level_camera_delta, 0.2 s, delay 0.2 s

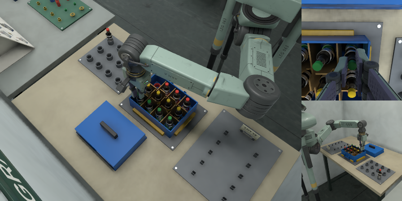R -62 792 458, 0 100 0, -74 0 67, 11. Base. Camera 890, -2 88 47, 100 2 0

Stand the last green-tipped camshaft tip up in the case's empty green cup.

R500501500500500500511 B500500500
